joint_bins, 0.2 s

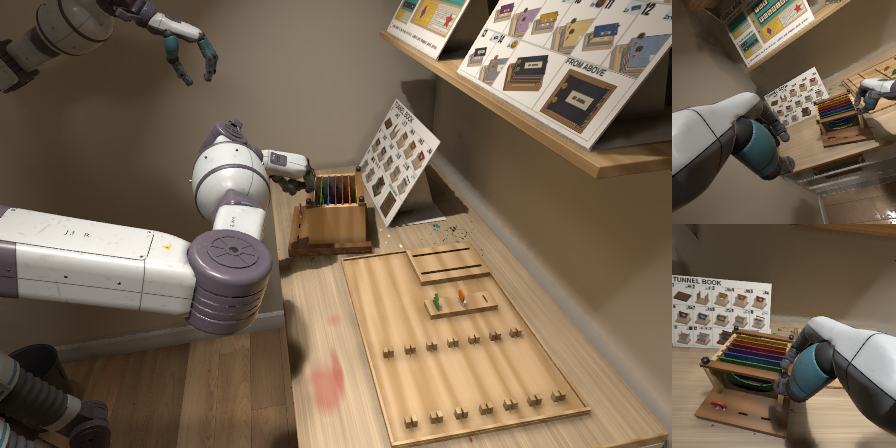R joints 82 21 -81 104 19 -88 118, 744 113 204, 32 34 -88, 85 -52 11, 9, tips 21 37 153, 23 79 155, 9 54 92. L joints 73 81 -35 124 75 -76 34, 588 394 462, 11 -1 -99, -99 11 -11, 30, tips 21 -33 153, 30 -83 155, 6 -83 155. Torso joints 532. Base. Camera 408 -855 746, 34 77 -54, 90 -44 -5

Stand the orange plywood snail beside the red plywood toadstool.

128 144 136 125 138 143 124 20 128 128 128 128 128 128 128 128 128 128 128 128 128 129 128 128 64 128 128 128 128 128 128 128 128 128 127 128 128 128
